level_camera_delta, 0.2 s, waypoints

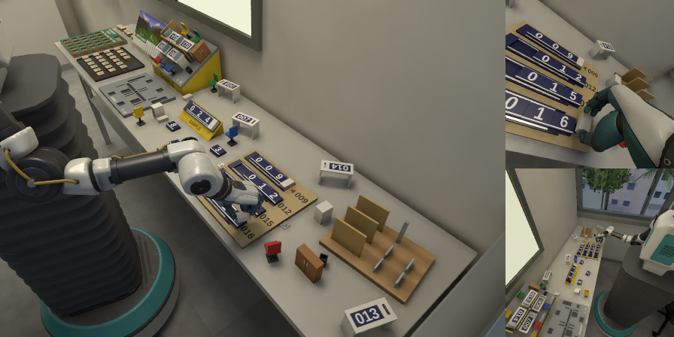R -38 679 570, 0 100 0, 89 0 46, 31, tips 15 24 124, 23 69 125, 6 71 126, -10 43 56, -22 42 51. Base. Camera 754, -1 68 74, 100 1 0

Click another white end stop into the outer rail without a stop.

R505512491501485500485t503526492i499487496m500483493r500500500l501499501
